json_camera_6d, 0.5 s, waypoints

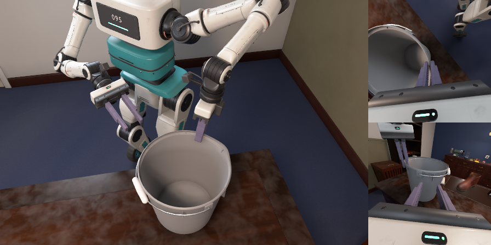R -176 2 996, 60 74 -29, -78 46 -43, 48. L 50 46 966, -15 72 67, 37 -59 72, 8. Camera 993, 1 -68 -74
{"right": {"position": [-0.176, 0.002, 0.996], "rotation": [0.181, -0.485, -0.856, -0.777, 0.463, -0.427], "gripper": 0.048}, "left": {"position": [0.050, 0.046, 0.966], "rotation": [-0.917, -0.358, 0.174, 0.367, -0.591, 0.718], "gripper": 0.008}}

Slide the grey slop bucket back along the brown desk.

{"right": {"position": [-0.176, 0.002, 0.996], "rotation": [0.181, -0.484, -0.856, -0.778, 0.462, -0.426], "gripper": 0.048}, "left": {"position": [0.204, 0.064, 0.950], "rotation": [-0.594, -0.662, 0.457, 0.786, -0.358, 0.503], "gripper": 0.000}}
